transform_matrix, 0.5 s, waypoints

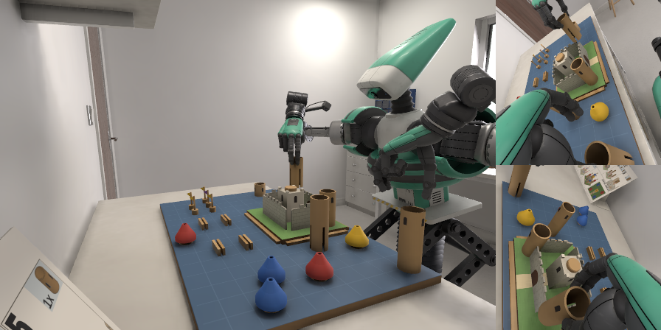R 408 -60 192, 1 0 -100, 50 86 1, 37, tips 14 18 124, 23 70 126, 6 70 126, -10 43 56, -22 42 51. L 322 324 185, 0 0 -100, -40 91 0, 67, tips 15 -5 125, 24 -87 126, 7 -88 125, -10 -40 66, -22 -40 59. Base. Camera 753 832 347, -20 -96 -18, -98 21 -3
right matrix: -0.865 0.503 0.010 0.408 0.503 0.865 0.002 -0.060 -0.007 0.007 -1.000 0.192; gripper: 0.037; thumb: 0.014 0.018 0.124; index: 0.023 0.070 0.126; middle: 0.006 0.070 0.126; ring: -0.010 0.043 0.056; little: -0.022 0.042 0.051
left matrix: -0.915 -0.404 0.003 0.322 -0.404 0.915 0.001 0.324 -0.004 0.000 -1.000 0.185; gripper: 0.067; thumb: 0.015 -0.005 0.125; index: 0.024 -0.087 0.126; middle: 0.007 -0.088 0.125; ring: -0.010 -0.040 0.066; little: -0.022 -0.040 0.059
base: 0.000 0.000 0.000

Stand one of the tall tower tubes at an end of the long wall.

right matrix: -0.864 0.503 0.007 0.409 0.503 0.864 0.004 -0.059 -0.004 0.007 -1.000 0.192; gripper: 0.022; thumb: 0.015 0.031 0.123; index: 0.023 0.063 0.124; middle: 0.006 0.065 0.124; little: -0.021 0.041 0.051
left matrix: -0.876 -0.482 0.001 0.317 -0.482 0.876 0.004 0.345 -0.003 0.003 -1.000 0.172; little: -0.021 -0.039 0.060
